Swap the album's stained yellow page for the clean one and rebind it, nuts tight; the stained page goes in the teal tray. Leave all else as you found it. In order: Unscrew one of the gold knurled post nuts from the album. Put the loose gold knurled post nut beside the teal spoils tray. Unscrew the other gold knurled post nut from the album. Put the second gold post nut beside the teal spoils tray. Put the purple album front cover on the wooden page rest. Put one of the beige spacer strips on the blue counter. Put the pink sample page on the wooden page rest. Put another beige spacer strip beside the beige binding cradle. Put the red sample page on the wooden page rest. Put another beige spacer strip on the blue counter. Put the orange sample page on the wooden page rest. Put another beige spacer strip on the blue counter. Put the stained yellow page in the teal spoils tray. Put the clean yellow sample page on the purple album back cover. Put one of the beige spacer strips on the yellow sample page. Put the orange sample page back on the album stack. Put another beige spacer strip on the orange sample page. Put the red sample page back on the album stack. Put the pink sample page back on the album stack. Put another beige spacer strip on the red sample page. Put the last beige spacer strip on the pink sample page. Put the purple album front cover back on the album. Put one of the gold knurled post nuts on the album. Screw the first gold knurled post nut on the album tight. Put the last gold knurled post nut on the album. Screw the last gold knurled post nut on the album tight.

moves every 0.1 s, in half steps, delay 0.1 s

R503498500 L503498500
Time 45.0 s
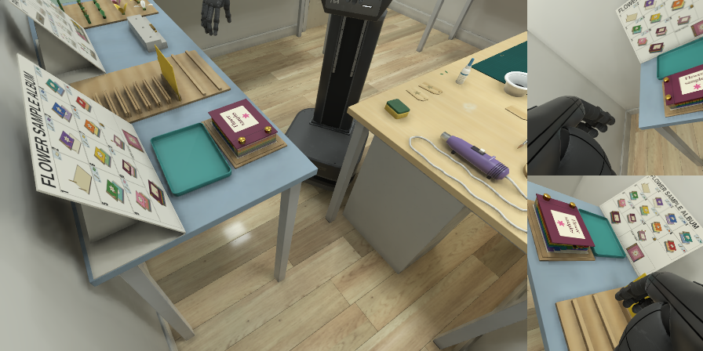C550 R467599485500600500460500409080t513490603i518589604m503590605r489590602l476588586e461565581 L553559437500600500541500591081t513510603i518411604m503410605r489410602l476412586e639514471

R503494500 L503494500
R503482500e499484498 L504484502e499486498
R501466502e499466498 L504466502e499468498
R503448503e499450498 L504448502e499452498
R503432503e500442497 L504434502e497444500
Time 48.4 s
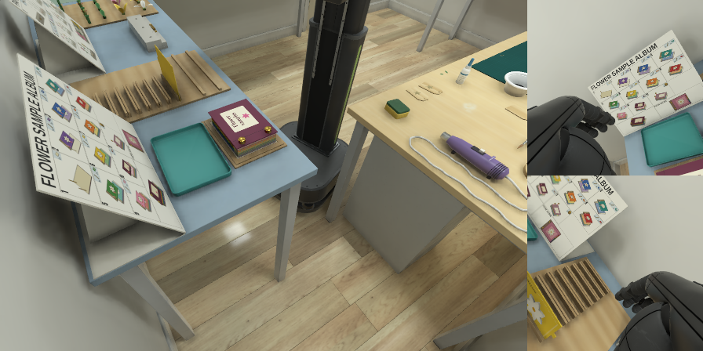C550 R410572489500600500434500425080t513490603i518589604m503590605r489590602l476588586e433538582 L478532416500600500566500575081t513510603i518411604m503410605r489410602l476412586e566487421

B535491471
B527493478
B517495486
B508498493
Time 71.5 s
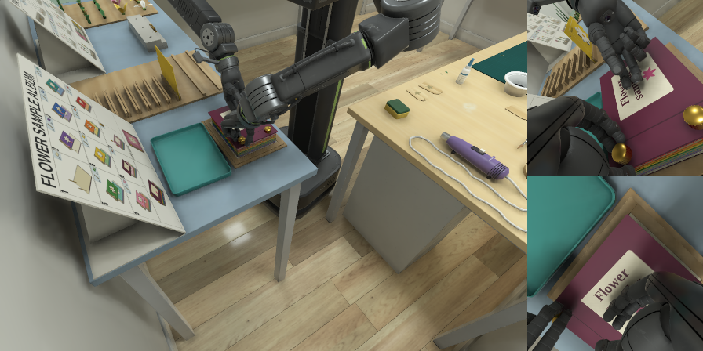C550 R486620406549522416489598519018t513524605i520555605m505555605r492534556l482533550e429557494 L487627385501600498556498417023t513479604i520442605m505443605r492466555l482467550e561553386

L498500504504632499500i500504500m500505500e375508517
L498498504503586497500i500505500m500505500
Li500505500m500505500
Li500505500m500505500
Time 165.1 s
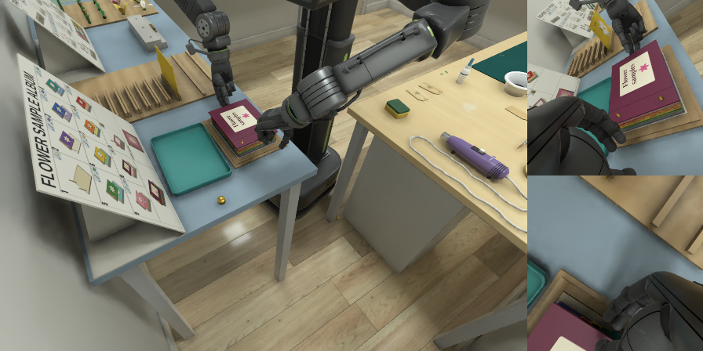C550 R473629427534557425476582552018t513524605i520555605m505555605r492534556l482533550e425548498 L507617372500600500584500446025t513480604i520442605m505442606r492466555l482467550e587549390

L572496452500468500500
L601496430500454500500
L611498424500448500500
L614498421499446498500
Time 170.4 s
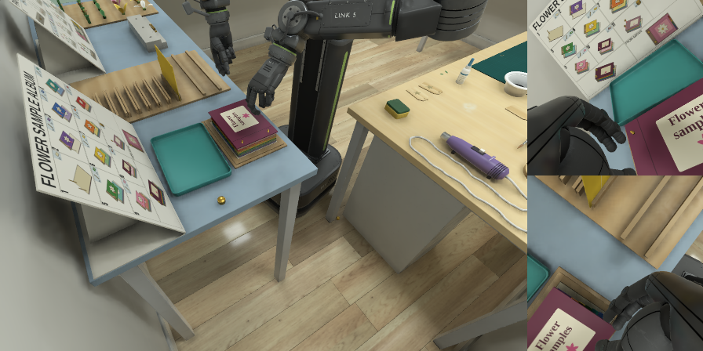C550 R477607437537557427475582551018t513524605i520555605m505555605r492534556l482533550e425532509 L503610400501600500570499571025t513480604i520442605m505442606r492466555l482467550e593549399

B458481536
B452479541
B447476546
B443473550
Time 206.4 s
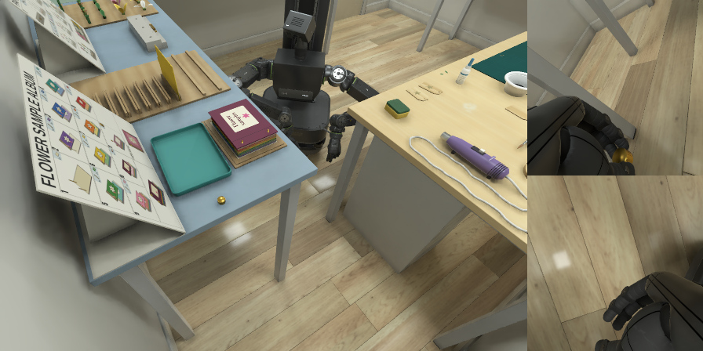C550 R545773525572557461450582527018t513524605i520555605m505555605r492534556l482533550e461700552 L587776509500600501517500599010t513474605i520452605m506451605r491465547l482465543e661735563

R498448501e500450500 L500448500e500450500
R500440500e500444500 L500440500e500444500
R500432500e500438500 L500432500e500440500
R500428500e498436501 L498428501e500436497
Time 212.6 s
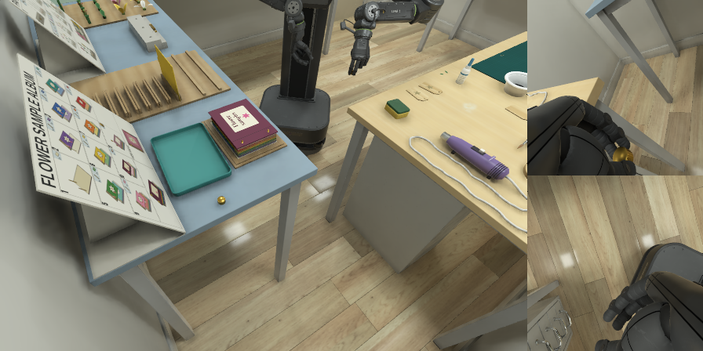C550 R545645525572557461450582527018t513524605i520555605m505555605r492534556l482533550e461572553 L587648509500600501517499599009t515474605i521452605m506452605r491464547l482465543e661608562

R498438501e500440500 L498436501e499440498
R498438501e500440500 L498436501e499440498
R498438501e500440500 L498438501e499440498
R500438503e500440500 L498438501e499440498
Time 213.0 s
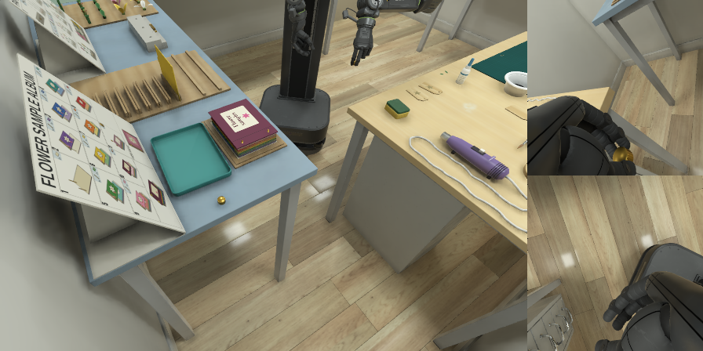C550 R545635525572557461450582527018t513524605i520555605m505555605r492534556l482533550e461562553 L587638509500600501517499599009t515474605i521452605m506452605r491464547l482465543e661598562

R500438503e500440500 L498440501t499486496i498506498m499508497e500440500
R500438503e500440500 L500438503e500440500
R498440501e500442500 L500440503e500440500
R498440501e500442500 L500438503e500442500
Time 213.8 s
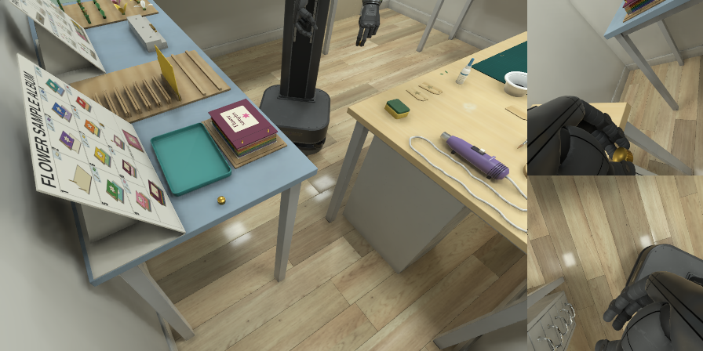C550 R545618524572557461450582527018t513524605i520555605m505555605r492534556l482533550e461546553 L587621509500600501517499599010t514474605i521452605m505452606r491464547l482465543e661582562

R500446503e502446499 L500446503e500446500
R498454501e502452499 L500454503e498450501
R498464501e502462499 L500464503e498460501
R497476503 L498476501e497474500
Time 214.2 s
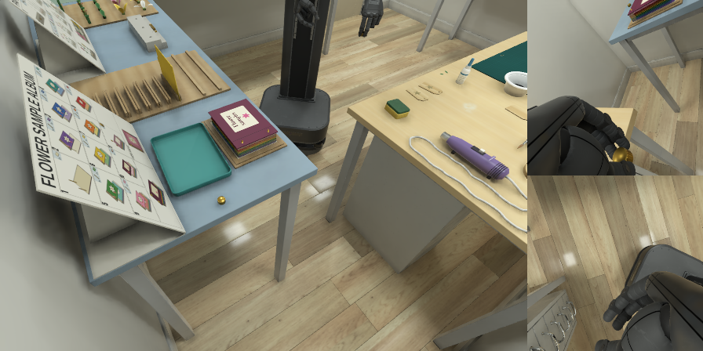C550 R545609524572557461450582527018t513524605i520555605m505555605r492534556l482533550e461537553 L588613509500600500517500599010t514474605i521452605m505452606r491464547l482465543e661573563

L497488503
hold
hold
R500498503
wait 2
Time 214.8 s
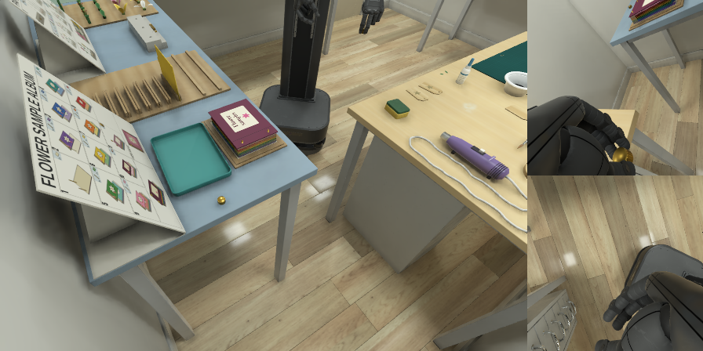C550 R545607525572557461450582527018t513524605i520555605m505555605r492534556l482533550e461533552 L587611509500600501517499599010t514474605i521452605m505452606r491464547l482465543e661569563

B501501499
B506502495
B513505490
B520507484
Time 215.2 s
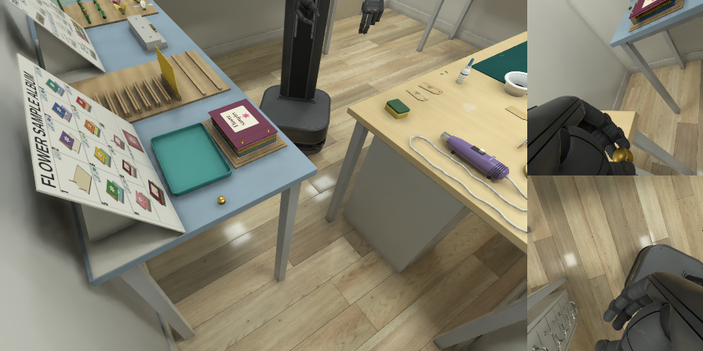C550 R545607524572557460450582527018t513524605i520555605m505555605r492534556l482533550e461533552 L587610508500600500518500598010t514474605i521452605m505452606r491464547l482465543e661569561

L500500497500500500500 B527510478
B533512472
B539515468
B545516464
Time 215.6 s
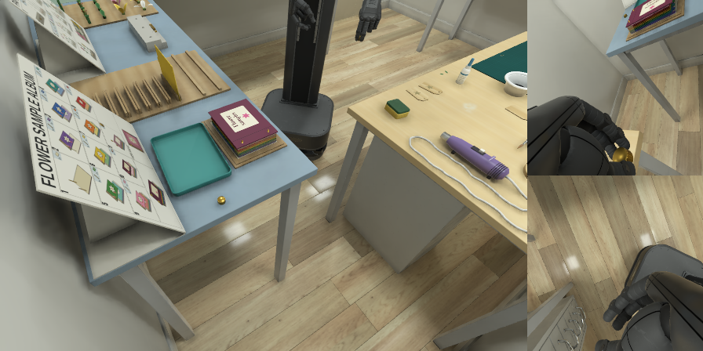C550 R539608511569557455452582531018t513524605i520555605m505555605r492534556l482533550e458534546 L580611492500600500525500597010t514474605i521452605m505452606r491464547l482465543e659569543

B550517459
B554519456
B557520453
L498498501 B560520451
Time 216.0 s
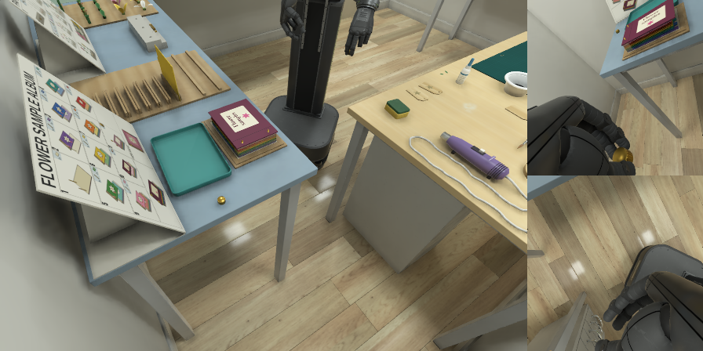C550 R528607490563557447456582537018t513524605i520555605m505555605r492534556l482533550e453534536 L567611467500600500536500593010t514474605i521452605m505452606r491464547l482465543e651569509

B561521450
B562522450
B562521450
B561520450
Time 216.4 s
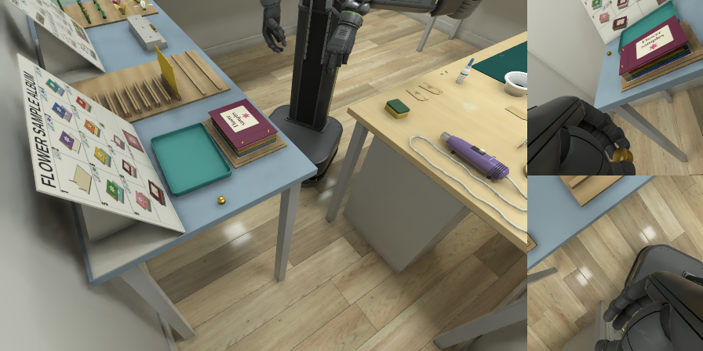C550 R512607468554557438462582543018t513524605i520555605m505555605r492534556l482533550e444533524 L546611439500600500550500587010t514474605i521452605m505452606r491464547l482465543e636569468

L498498504 B559520452
B556520454
Lt499486496i498507498 B552519457
B548517460
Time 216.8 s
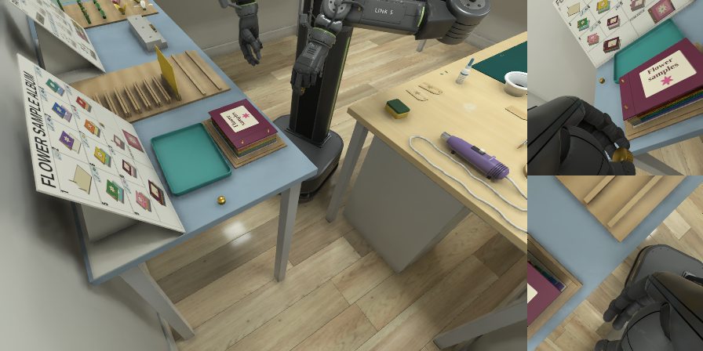C550 R493608449545557431469582548018t513524605i520555605m505555605r492534556l482533550e433533514 L523611415500600500561500579010t514474605i521452605m505452606r491464547l482465543e616569431

B543515465
B537513469
B531511474
B525509480
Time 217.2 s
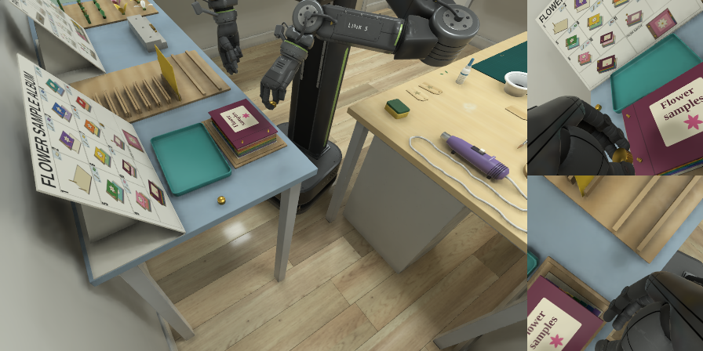C550 R478608437538557427474582551018t513524605i520555605m505555605r492534556l482533550e425533508 L504611401500600500569500572010t513474605i520452605m505452606r491464547l482465543e598569406

B518507486
B510504491
hold
hold
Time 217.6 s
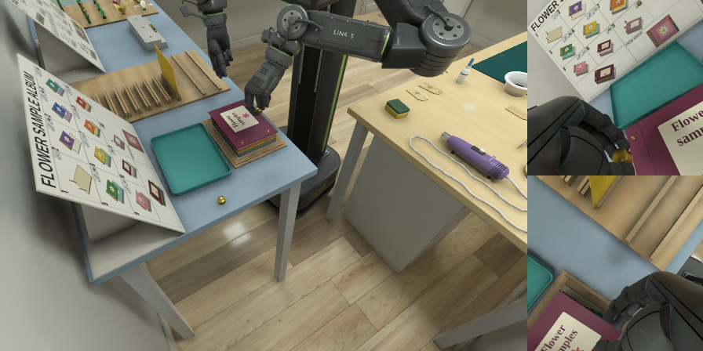C550 R472608433535557426476582552018t513524605i520555605m505555605r492534556l482533550e421533505 L497611395500600501572500570010t513474605i520452605m505452606r491464547l482465543e589569395

hold
hold
hold
R498526494 L491510468500510500500
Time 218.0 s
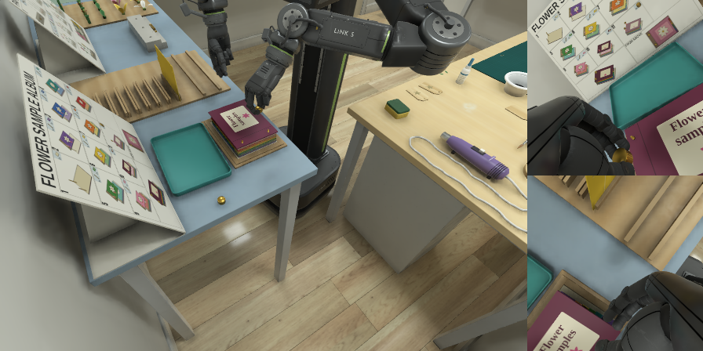C550 R472607434535557426476582552018t513524605i520555605m505555605r492534556l482533550e421533506 L497611396500600500572500570010t513474605i520452605m505452606r491464547l482465543e589569395

R497550490500502500500 L481518437500522500500
R495570485 L474526411500530500500
R496576483 L471528401498534501500
R497572481500502500500 L470530397498534501500
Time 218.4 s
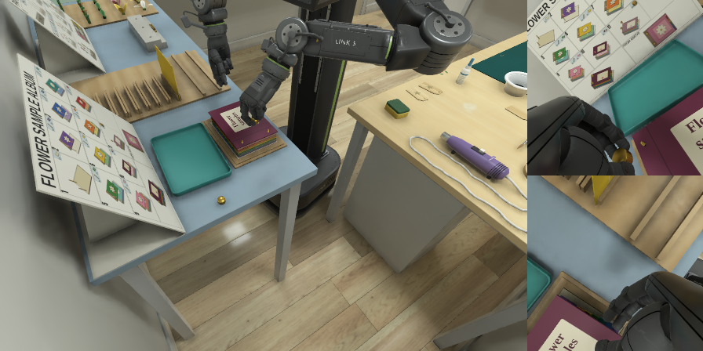C550 R472615431534557426476582552018t513524605i520555605m505555605r492534556l482533550e422538503 L495614386501600501579499561010t513474605i520452605m505452606r491464547l482465543e589569395

R501566483 L470530397498534501500
R506558482e515536471 L471532401498532501500
R509548482 L473538407498528501500
R508532488 L476546416497520503500
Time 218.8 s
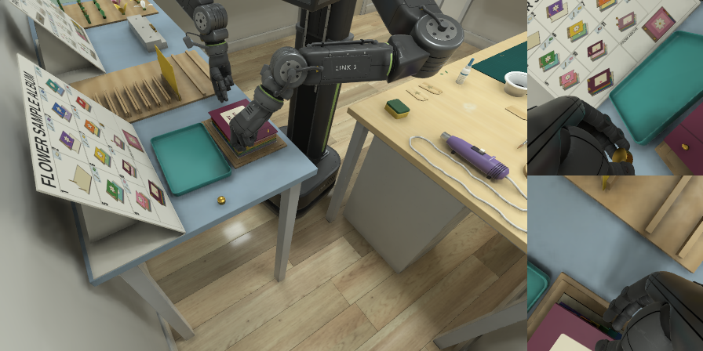C550 R472626428534557426477582552018t513524605i520555605m505555605r492534556l482533550e423545499 L490619370501600501589498545010t513474605i520452605m505452606r491464547l482465543e585570394

L478554424497514503500
L481560437e449522499
L483562449
L489558462
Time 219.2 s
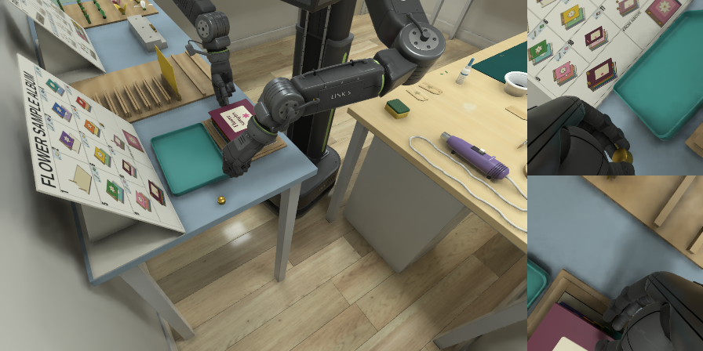C550 R473629426534557425476582552018t513524605i520555605m505555605r492534556l482533550e425548497 L486628358500600501592499538010t513474605i520452605m505452606r491464547l482465543e578574393

L492554472
L496546483
L498538491
L499524498
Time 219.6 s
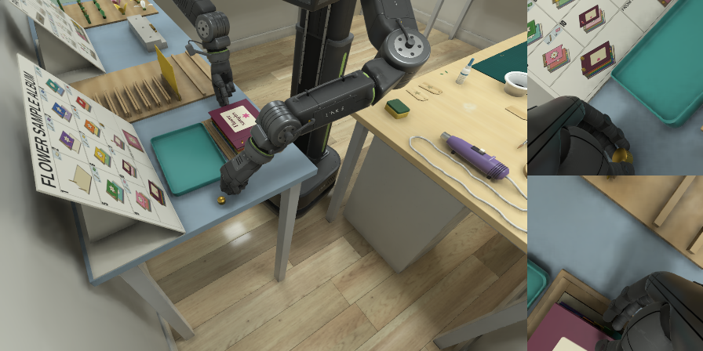C550 R473629426534557425476582552018t513524605i520555605m505555605r492534556l482533550e425548497 L485637353500600500593500538010t513474605i520452605m505452606r491464547l482465543e572577394

Lt501489497i499505498m500506497
Lt500496499i500502499m500502499
Lt500501500i500499500m500499500
Li500499500m500499500
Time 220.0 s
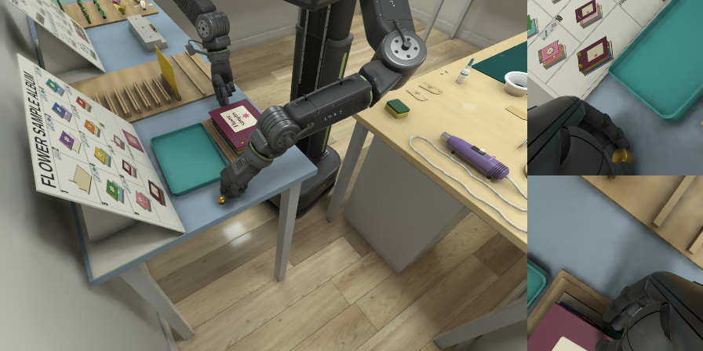C550 R473629427534557425476582552018t513524605i520555605m505555605r492534556l482533550e425548497 L485639352500600500593500538011t513474605i521451605m505451606r491464547l482465543e571578394

Lt500502500i500498500m500498500
L501490504t500503500i500498500m500498500
L501476504t500506500i500494500m500493500r500501501l500500501
L500462503t500508500i499492500m500491500
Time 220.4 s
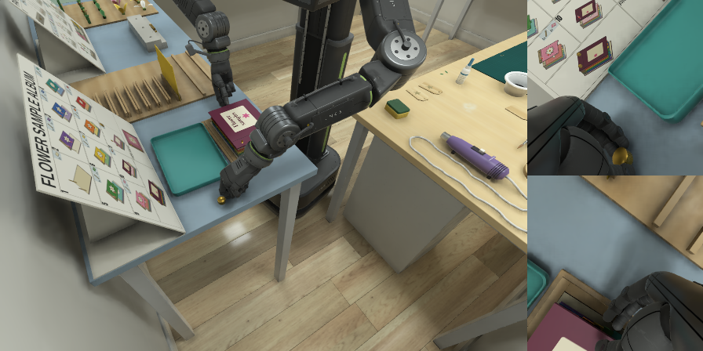C550 R473629426534557425476582552018t513524605i520555605m505555605r492534556l482533550e425548497 L485639352500600500593500538016t513477605i521449605m505448606r491464547l482465543e571578394

L500456503t500503500m500494500r500500504l500502504
L500466503r500501504l500501503
Lt500498500i500499500r500501506l501501505
hold
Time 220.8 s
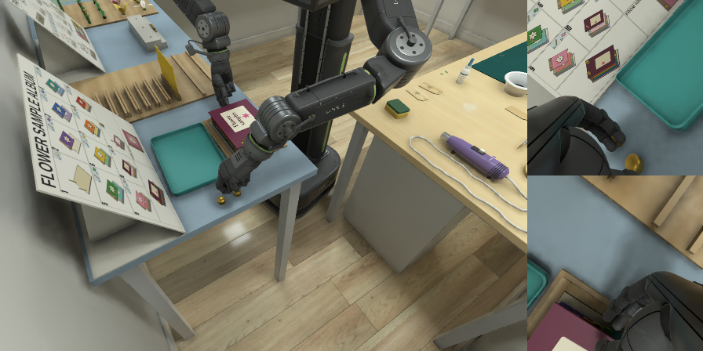C550 R473629426534557425476582552018t513524605i520555605m505555605r492534556l482533550e425548497 L485633353500600500593500538027t513481605i520441605m505441606r492466551l481466546e572576394

Lr500500503l501501502
Lr500500502l500500501
Ll500500501
hold
hold
L501498504
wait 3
L522482523500528500500
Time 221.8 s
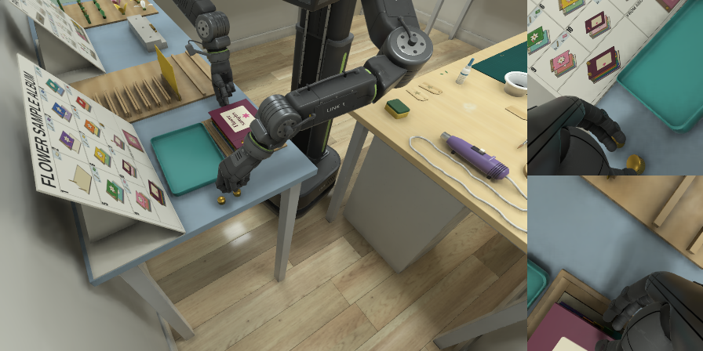C550 R473629426534557425476582552018t513524605i520555605m505555605r492534556l482533550e425548497 L485633353500600500592500538026t513480605i520441605m505441606r492466556l482467550e573576394

L543466542500554500500
L562454555500576500500
L569450559500584500500
L570448561501586502500
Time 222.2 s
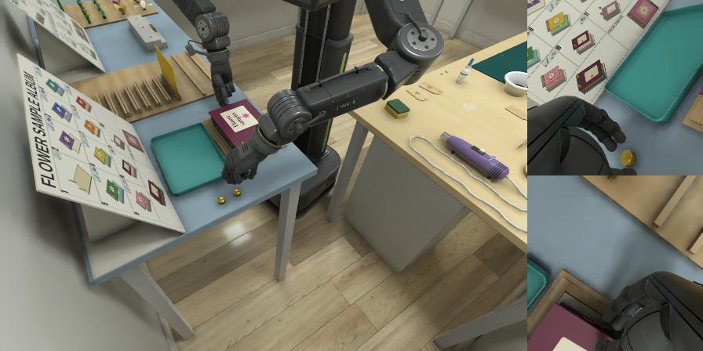C550 R473629426534557425476582552018t513524605i520555605m505555605r492534556l482533550e425548497 L490629357500600500599500517026t513480605i520441605m505441606r492466556l482467550e578573394

L569448562503588500500
L569446562503588500500
L566448559503584500500
L550462544503562500500
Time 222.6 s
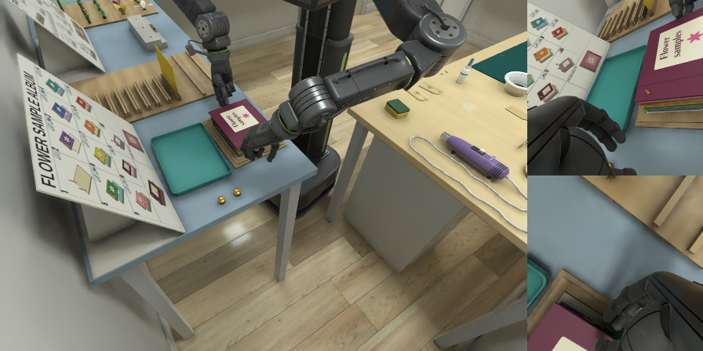C550 R473629426534557425476582552018t513524605i520555605m505555605r492534556l482533550e425548497 L501621367500600499596500471026t513480605i520441605m505441606r492466556l482467550e586569394

hold
L512490514502516499500
L502496506
hold
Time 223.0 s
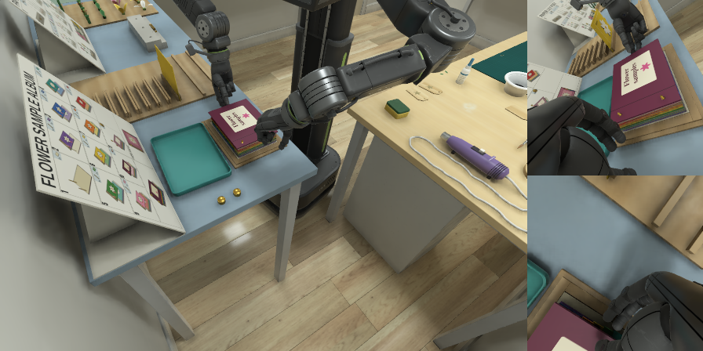C550 R473629426534557425476582552018t513524605i520555605m505555605r492534556l482533550e425548497 L507616372500600500584500446026t513480605i520441605m505441606r492466556l482467550e589567395

hold
Lt500501500i500499501m500501499
Lt500507501i499491502m499509494
Lt500518501i497481501m499519481
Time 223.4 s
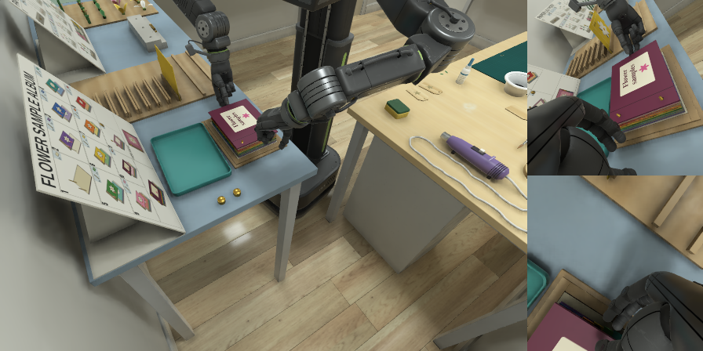C550 R473629426534557425476582552018t513524605i520555605m505555605r492534556l482533550e425548497 L507616372500600500584500446027t513481605i520440606m505442605r492466556l482467550e588567395

Lt500525499i495475498m500518469
Lt500523497i495480496m501512467
Li496489497m501503478
hold
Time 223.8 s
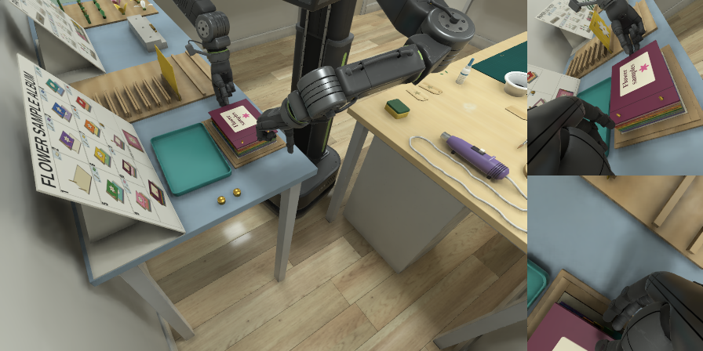C550 R473629426534557425476582552018t513524605i520555605m505555605r492534556l482533550e425548497 L507616372500600500584500446058t512508604i514413604m505463566r492466556l482467550e588567395

Lm500500496
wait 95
R504500499
R506500495
R509500489
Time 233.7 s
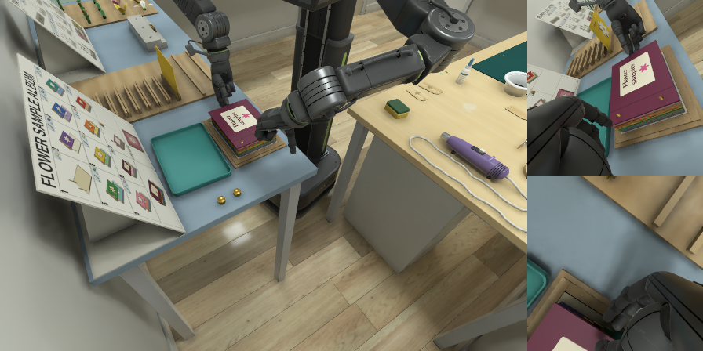C550 R473629426534557425476582552018t513524605i520555605m505555605r492534556l482533550e425548496 L507616372500600500584500446061t512510603i513411604m505463563r492466556l482467550e588567395

R509496489
R508488491
R505478496497500500500
R503470495492500497500
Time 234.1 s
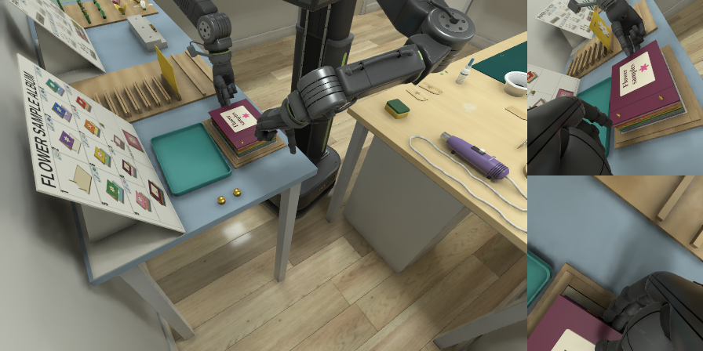C550 R474629424534558426476582552018t513524605i520555605m505555605r492534556l482533550e426548495 L507616372500600500584500446061t512510603i513411604m505463563r492466556l482467550e588567395

R503470492485498492500
R501472486477494488500
R499478480472490482500
R495482473469488479500
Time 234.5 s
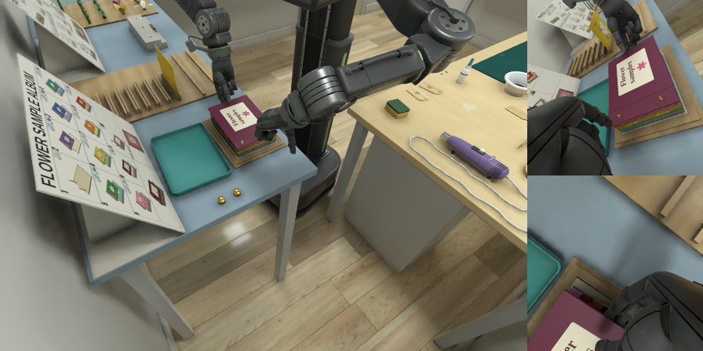C550 R475624423536551422479586547018t513524605i520555605m505555605r492534556l482533550e425547497 L507616372500600500584500446061t512510603i513411604m505463563r492466556l482467550e588567395

R492486470468486478500t500504500i500497500m500498500
R493492480476488484500t500506500i500495500m500495500
R494498490t500506500i500495500
R499502498493498495500t500506500i500494500m500495500
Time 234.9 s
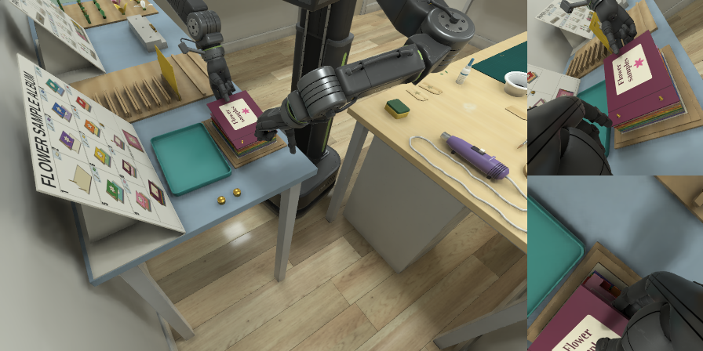C550 R474621418547534418486594531013t513527605i520552606m505553605r492534556l482533550e422551502 L507616372500600500584500446061t512510603i513411604m505463563r492466556l482467550e588567395

R500504503t500506500i500494500m500495500
R500504503t500506500i500494500m500495500
R500504503i500494500m500495500
R500504503t501508497i499495498m500497498r500500499
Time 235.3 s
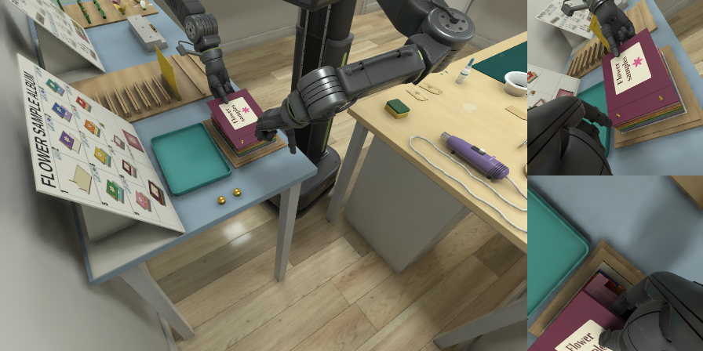C550 R474622417548531418488595528001t513533605i520546606m505547606r492534556l482533550e422552503 L507616372500600500584500446061t512510603i513411604m505463563r492466556l482467550e588567395

R500504503t502522490i497489495m499491495r500500498l500500499
R501502502t505535480i496484492m499486491r500500497l500500498
R501498502497500500500t506538475i496483490m499485490
R501490502495500497500t507538476i496481490m499484491r500500498l500500498
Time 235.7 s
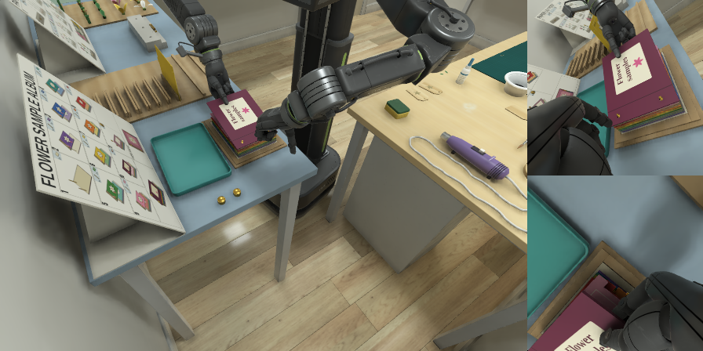C550 R474623417548531418488595528000t512534605i519544606m504545605r492534554l482533549e422553503 L507616372500600500584500446061t512510603i513411604m505463563r492466556l482467550e588567395

R501486502490500495500t507537477i496480489m500483490r500500498l501500498
R501486502r500500498
Rr500500498l500500498
R501496504
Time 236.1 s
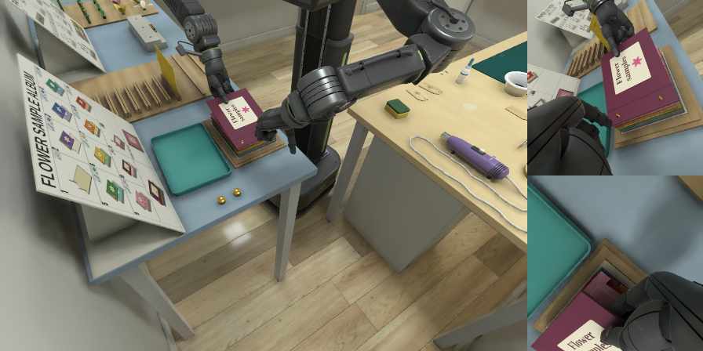C550 R474621417549527417490596525000t513535605i521544606m505545605r492534551l483533546e421554504 L507616372500600500584500446061t512510603i513411604m505463563r492466556l482467550e588567395

Rr500500498l500500498
hold
R500498503i494481490r500501498l500501499
hold
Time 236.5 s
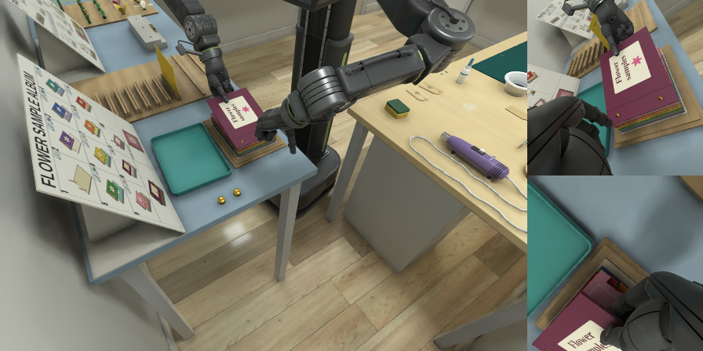C550 R474621417549526417490596524000t513535605i521544606m505545605r492534549l482533544e421554504 L507616372500600500584500446061t512510603i513411604m505463563r492466556l482467550e588567395

hold
hold
Rr500501499l500501499
R501498504497500497500
R501496504493500495500e498502504
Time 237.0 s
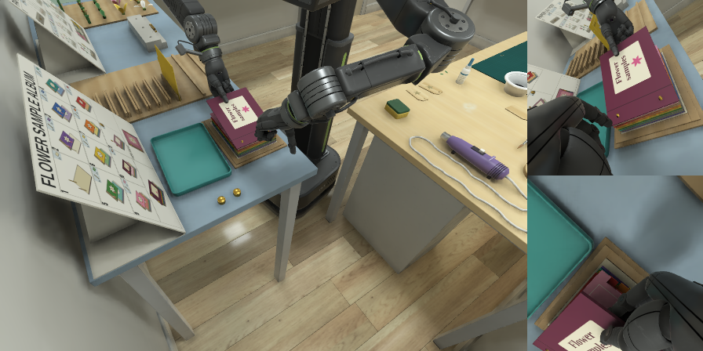C550 R474621417549526417490596524000t512535605i520544606m505545605r492535548l482535543e421554504 L507616372500600500584500446061t512510603i513411604m505463563r492466556l482467550e588567395

R501496504492500494500
hold
R500498503496500498500
hold
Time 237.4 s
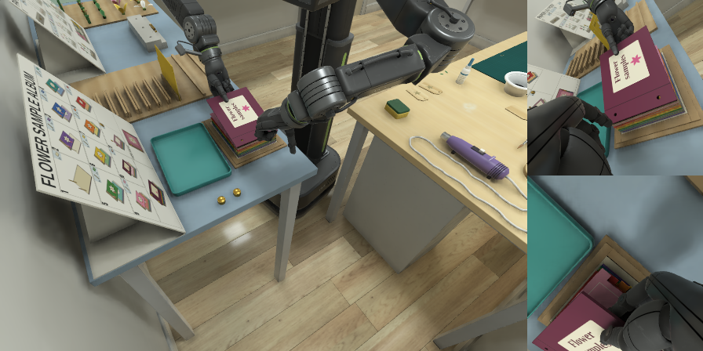C550 R474620417550522416493597521000t512535605i520544606m505545605r492535547l482535543e421554505 L507616372500600500584500446061t512510603i513411604m505463563r492466556l482467550e588567395

hold
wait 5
R501498504496500498500
R502496506492500497500
hold
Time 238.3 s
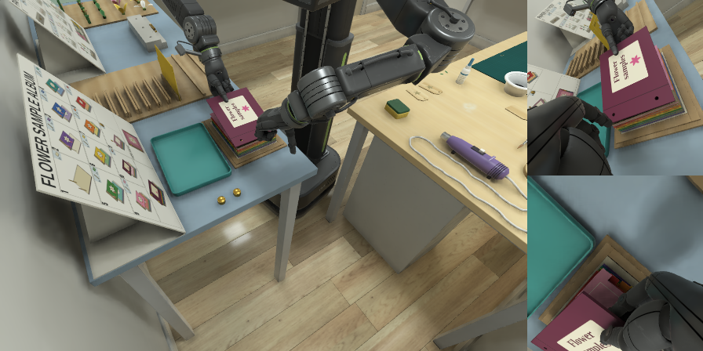C550 R474620417550521416493598520000t512535605i520544606m505545605r492535547l482535543e420555506 L507616372500600500584500446061t512510603i513411604m505463563r492466556l482467550e588567395

R501498504495500497500
hold
R501498502
hold
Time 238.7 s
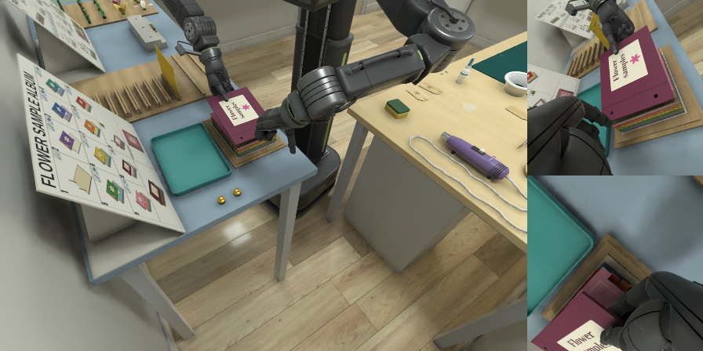C550 R475620417550518415494598517000t512535605i520544606m505545605r492535547l482535543e420557507 L507616372500600500584500446061t512510603i513411604m505463563r492466556l482467550e588567395

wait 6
Ri494480489r499501499
hold
R493492504498500501500 Lt500492501i499508501
R469472503495498510500 Lt500488497i499514493
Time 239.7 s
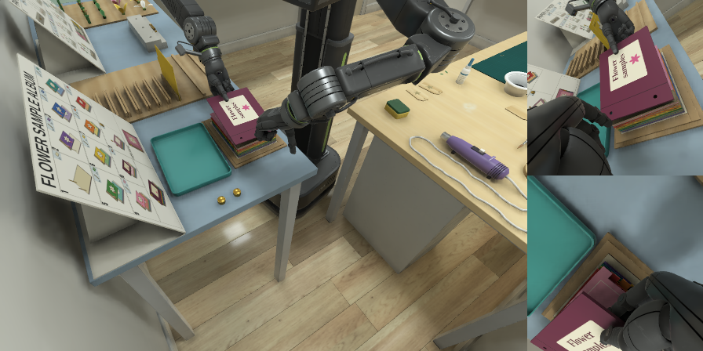C550 R475620417550518415495598517000t512535605i521544606m505545605r491536547l482535543e420557507 L507616372500600500584500446061t512510603i513411604m505463563r492466556l482467550e588567395

R437452504491498521500 L500498506t500485491i500515488
R407436505488494529500 L496500511500504500500t500487487i500511487
R386430508486492533500e483416541 L491504518500510500500t501490490i501510493
R370430511485488531500e485410547 L480510532500518500500t501489495i501510498
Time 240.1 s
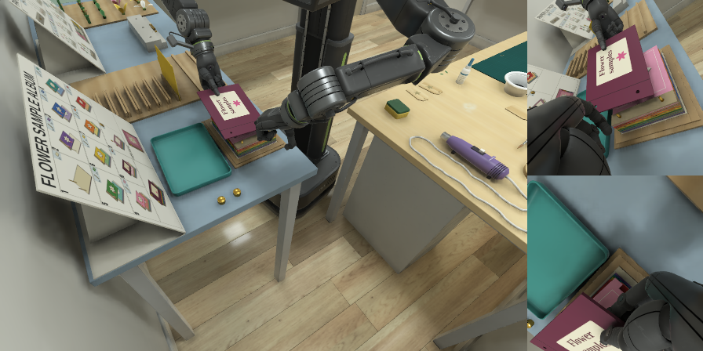C550 R467614417549519415486598513000t512535605i521544605m505545605r491536547l482535543e418551511 L507616372500600500584500445034t513493596i513430593m505463563r492466556l482467550e588567395

R361434513485486529500 L472516547500528500500t501491498i501505500e469514495
R355440515487484524500 L459520563500536500500t500495499i500504500e458518494
R352448518486482520500 L453524574498542501500i500502500e450514490
R350460525485478516500t507537476 L453532574498542501500e444514490
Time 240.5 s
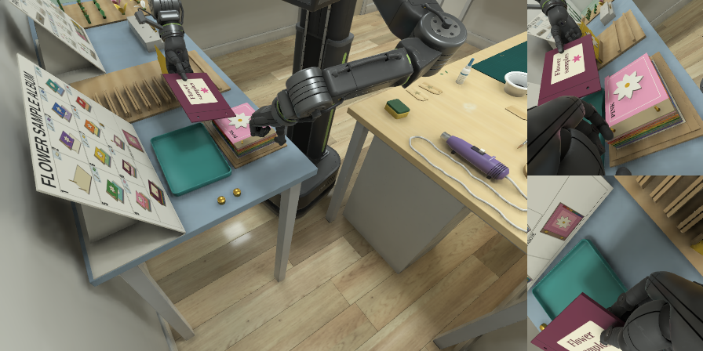C550 R445604419552521417469595504000t512535605i521544605m505545605r491536547l482535543e415538519 L503619378500600500576500435019t514483591i514438591m505463563r492466556l482467550e585569394

R350474533485478513500 L459536566500538500500e448510492
R349486539482480510500 L470540552500530500500i500503499m500500499r500500499l500500499e455508494
R352500545481484511500 L480540535500520500500i500501500m500501500r500501500l500501500e466510497
R354514548478488511500 L491528521500512500500i500499500m500501500r500501500
